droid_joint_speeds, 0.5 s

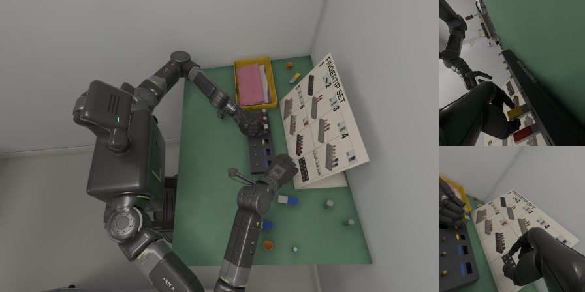R joints 91 51 -77 117 59 -42 35, 536 -69 131, 32 30 -90, 66 61 44, 9, tips 15 30 124, 15 64 125, 6 44 74, -10 40 66, -21 39 59. L joints 59 64 -64 129 35 -23 -40, 509 129 68, 94 -13 -33, 14 99 2, 11, tips 14 -30 124, 15 -66 125, 7 -45 62, -10 -43 56, -22 -41 51. Torso joints 201. Base. Camera 394 -324 846, -9 46 -89, 99 -9 -14

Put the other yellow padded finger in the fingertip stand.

[0.00, 0.00, 0.00, 0.00, 0.00, 0.00, 0.00, 0.90, 0.000, 0.000, 0.000, 0.000, 0.000, 0.000, 0.000, 0.000, 0.000, 0.000, 0.000, 0.000, 0.000, 0.000, 0.000, 0.00, 0.00, 0.00, 0.00, 0.00, 0.00, 0.00, 0.84, 0.001, 0.005, 0.000, 0.000, -0.002, 0.000, 0.000, 0.005, 0.017, 0.000, 0.005, 0.014, 0.001, 0.005, 0.012, 0.000, 0.000, 0.000, 0.000]
